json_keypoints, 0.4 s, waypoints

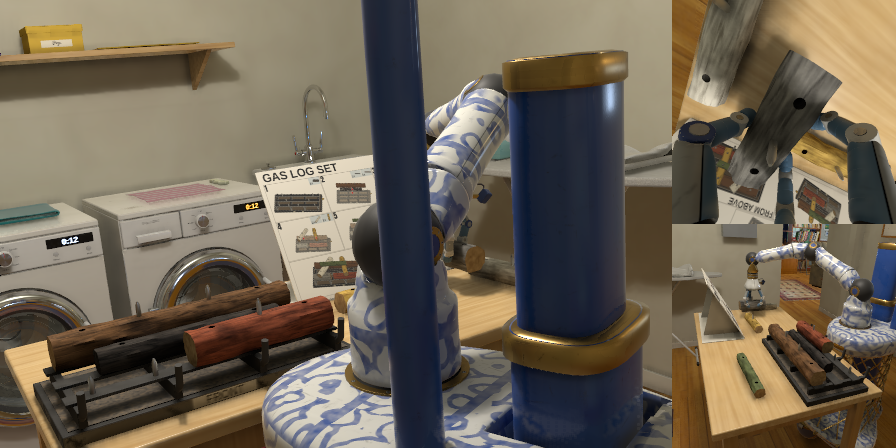R 322 -522 80, 0 -1 -100, 29 96 -1, 61, tips 0 -43 147, 30 20 145, -30 20 146. Base. Camera -459 715 452, 64 -74 -20, -77 -64 -9
{"arm": {"points": [322.2, -521.0, 200.3, 310.3, -560.3, 80.6, 333.8, -483.0, 80.1], "thumb": [0.0, -43.1, 146.7], "index": [30.0, 19.6, 145.5], "middle": [-30.2, 19.9, 145.6]}, "base": [0.0, 0.0, 0.000]}

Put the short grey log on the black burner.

{"arm": {"points": [332.8, -435.7, 241.3, 328.7, -468.7, 121.4, 335.8, -403.3, 121.2], "thumb": [0.0, -28.1, 143.5], "index": [25.8, 10.0, 143.4], "middle": [-27.2, 9.3, 143.7]}, "base": [0.4, -0.2, 0.000]}
